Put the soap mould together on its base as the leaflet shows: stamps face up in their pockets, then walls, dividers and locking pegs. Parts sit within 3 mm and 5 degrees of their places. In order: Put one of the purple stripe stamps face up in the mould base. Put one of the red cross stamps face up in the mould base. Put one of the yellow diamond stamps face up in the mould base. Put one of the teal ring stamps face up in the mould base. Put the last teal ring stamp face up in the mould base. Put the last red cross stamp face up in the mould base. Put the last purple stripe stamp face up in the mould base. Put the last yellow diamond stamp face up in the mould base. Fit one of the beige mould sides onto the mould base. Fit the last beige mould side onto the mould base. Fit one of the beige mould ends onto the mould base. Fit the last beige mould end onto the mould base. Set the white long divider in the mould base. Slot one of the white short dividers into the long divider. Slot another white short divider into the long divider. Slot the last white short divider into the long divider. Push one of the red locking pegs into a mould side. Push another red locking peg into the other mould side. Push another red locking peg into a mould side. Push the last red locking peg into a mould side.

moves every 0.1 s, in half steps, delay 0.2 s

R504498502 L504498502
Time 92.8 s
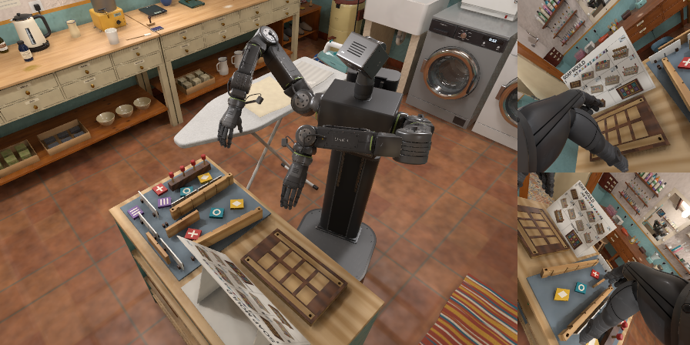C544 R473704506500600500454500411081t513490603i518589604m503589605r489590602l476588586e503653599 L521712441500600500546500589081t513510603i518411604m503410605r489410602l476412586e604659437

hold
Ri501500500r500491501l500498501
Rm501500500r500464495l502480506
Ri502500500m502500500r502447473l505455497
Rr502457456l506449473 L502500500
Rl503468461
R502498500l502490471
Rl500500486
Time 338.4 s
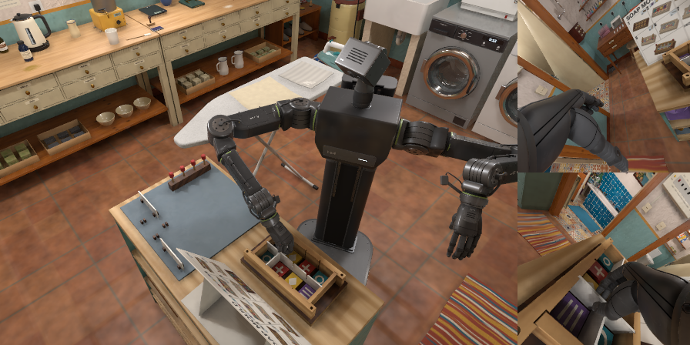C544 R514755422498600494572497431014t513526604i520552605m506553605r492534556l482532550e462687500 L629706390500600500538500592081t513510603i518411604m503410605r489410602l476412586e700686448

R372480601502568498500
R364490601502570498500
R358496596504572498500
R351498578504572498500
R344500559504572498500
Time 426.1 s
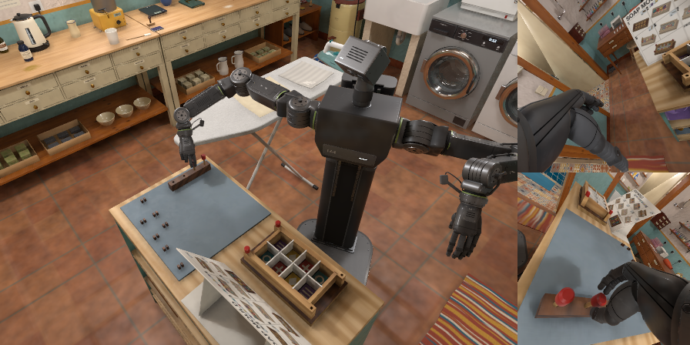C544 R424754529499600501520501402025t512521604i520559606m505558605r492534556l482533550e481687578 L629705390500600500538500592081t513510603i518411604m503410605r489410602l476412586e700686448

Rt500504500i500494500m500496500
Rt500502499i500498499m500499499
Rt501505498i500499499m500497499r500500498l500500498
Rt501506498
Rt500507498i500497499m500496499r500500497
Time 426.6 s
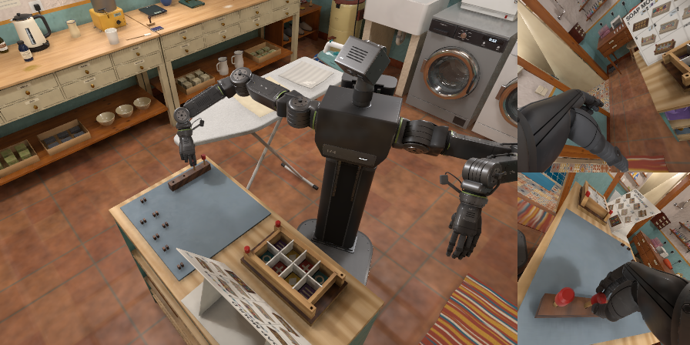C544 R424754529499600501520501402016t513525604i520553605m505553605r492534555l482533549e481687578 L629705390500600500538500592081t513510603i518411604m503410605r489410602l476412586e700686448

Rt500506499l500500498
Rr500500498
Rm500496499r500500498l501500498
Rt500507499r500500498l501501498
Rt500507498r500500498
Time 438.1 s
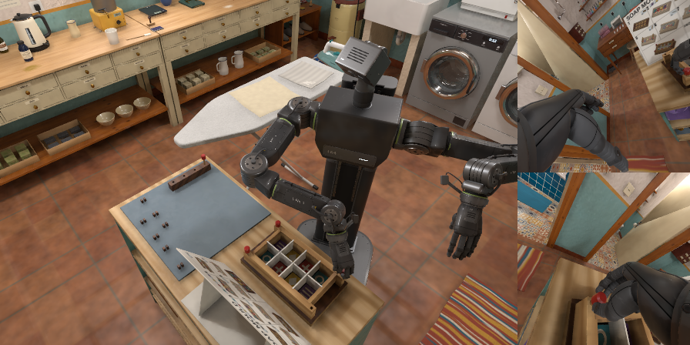C544 R562753394501600497525497403014t513526604i520552605m505552605r492536547l482535543e492703461 L629706390500600500538500592081t513510603i518411604m503410605r489410602l476412586e700686448

hold
hold
R498504502
hold
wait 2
R498500502t500504499i499498499m500497499
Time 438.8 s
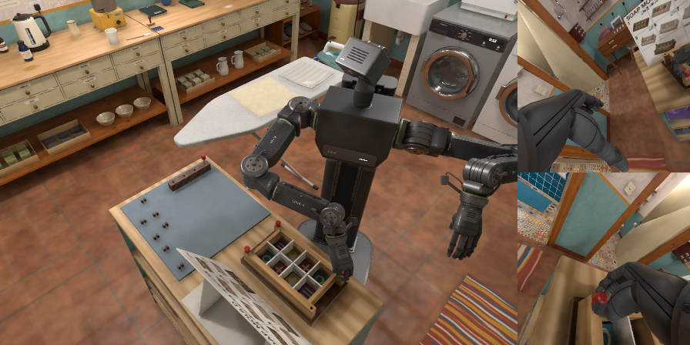C544 R562755394501600497525497403014t513525604i520552605m505552605r492536547l482535543e492704461 L629706390500600500538500592081t513510603i518411604m503410605r489410602l476412586e700686448

Rt500499500i500499500m500499500
Ri500501500m500501500
R498494504t500499500i500502500m500502500
R494462506t500498500i500503500m500503500
R485428513t500501500i500501500m500500499
R454418533t500495500i500506500m500505500r500500501l500500501e454454525
R422430555t500495500i500507500m500507500e427456551
R393454573t500495500r500498505l500498504e407468578
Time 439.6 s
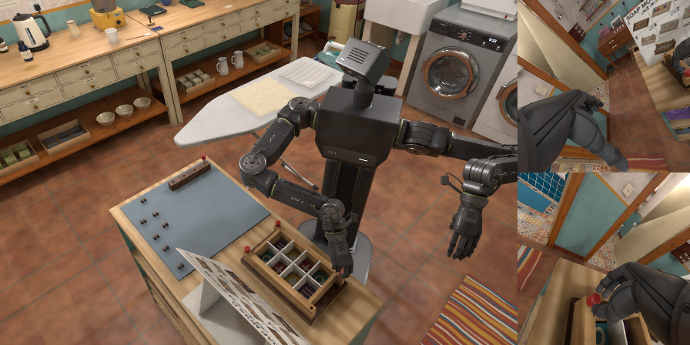C544 R560747396502600497525497403019t512523604i520555605m505555605r492536548l482535543e489700462 L630706390500600500538500592081t513510603i518411604m503410605r489410602l476412586e700686448

R379472582t500497500r500499504l500499503e402476597
R373486585502502500500r500499502l501498503
R373494585r500500502l501499502
R373498587l501499502
R373500587
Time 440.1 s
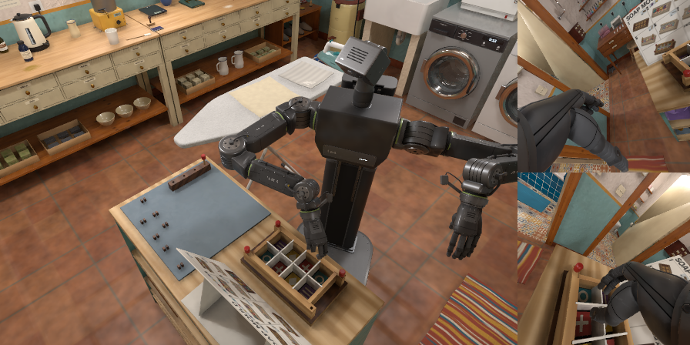C544 R537741411502600496524496403031t512518604i520561605m505561605r492534552l482532547e471696481 L629706390500600500538500592081t513510603i518411604m503410605r489410602l476412586e700686448

R371500587502500502500r500500502l500500501
R371500587l500500501
R371500587502502502500
R371500587r500500501
R373500587l500501501
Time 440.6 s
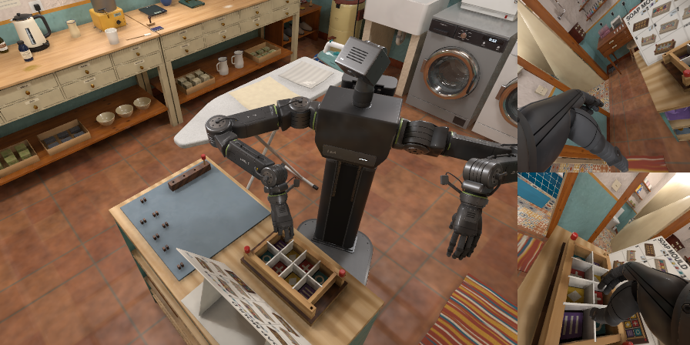C544 R512741428501600497524497403031t512518604i520561605m505561605r492534555l482532549e459694511 L629706390500600500538500592081t513510603i518411604m503410605r489410602l476412586e700686448

R373500587
R376500590502502500500
R378500592
R384498598
R389498604502502502500
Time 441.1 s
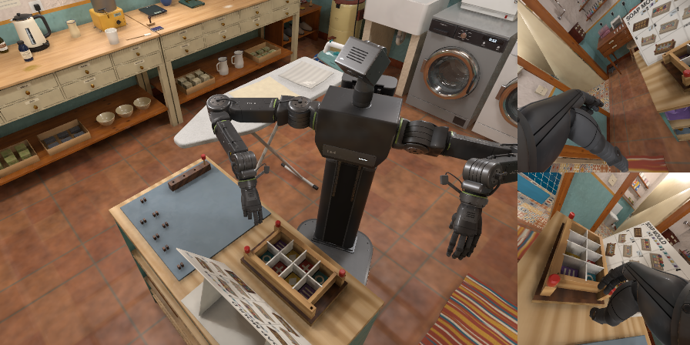C544 R488741445501600497523497403031t512518604i520561605m505561605r492534555l482533550e460691540 L629705390500600500538500592081t513510603i518411604m503410605r489410602l476412586e700686448

R397498611e544488613 Le500498498
R404500617
R412500624
R420500628502500500500
R427500633
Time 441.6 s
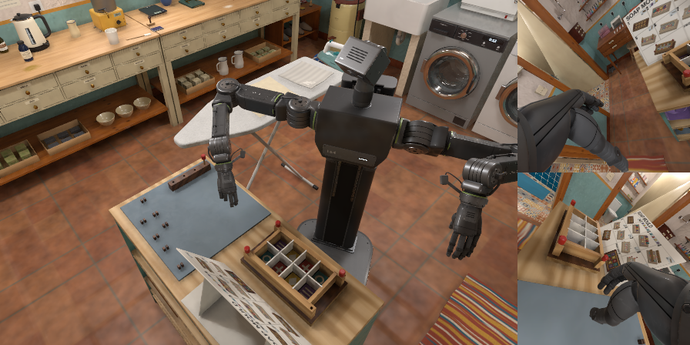C544 R467741467500600498522498403031t512518604i520561605m505561605r492534555l482533550e469688563 L629705390500600500538500592081t513510603i518411604m503410605r489410602l476412586e700686448

R433500635502502500500
R435500639e569504578
R437500638e565512566
R439500638
R439500638
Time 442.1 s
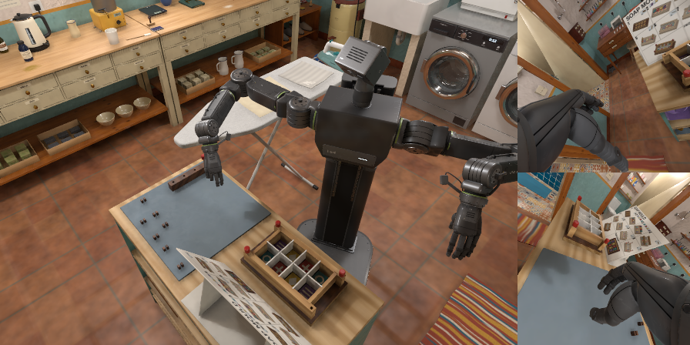C544 R453741494500600498521498402031t512518604i520561605m505561605r492534555l482533550e483687580 L629706390500600500538500592081t513510603i518411604m503410605r489410602l476412586e700686447

R439500638504500500500
R439502638
R441504632e527498520
R444508624502502500500e515478509
R451514607e506470504
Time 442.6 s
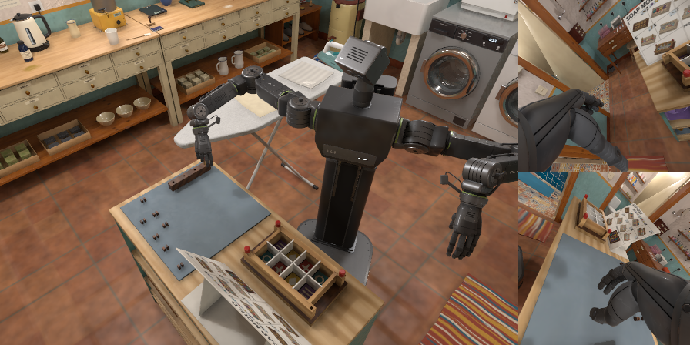C544 R441741521500600499521499402031t512518604i520561605m505561605r492534555l482533550e492689587 L629705390500600500538500592081t513510603i518411604m503410605r489410602l476412586e700686448

R460518589e498476498
R472524562
R483526539
R493520518
R499512508
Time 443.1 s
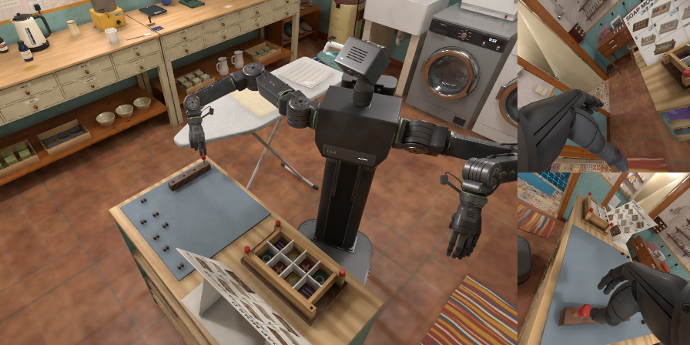C544 R434745538500600499520499402031t512518604i520561605m505561605r492534555l482533550e493686588 L629705390500600500538500592081t513510603i518411604m503410605r489410602l476412586e700686447

R500504502502500502500
hold
hold
hold
hold
